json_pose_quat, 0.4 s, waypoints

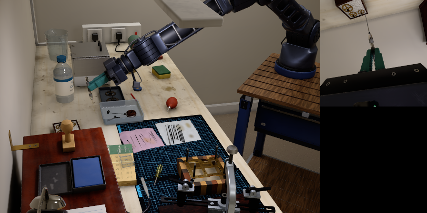R 636 901 214, 57 66 -49, -75 66 0, 8. Camera -148 1810 806, 43 -76 -49, -86 -51 4
{"arm": {"position": [0.636, 0.901, 0.214], "rotation": [0.458, -0.358, 0.787, 0.208], "gripper": 0.008}}

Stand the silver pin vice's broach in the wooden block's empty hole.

{"arm": {"position": [0.701, 0.931, 0.186], "rotation": [0.484, -0.416, 0.716, 0.283], "gripper": 0.000}}
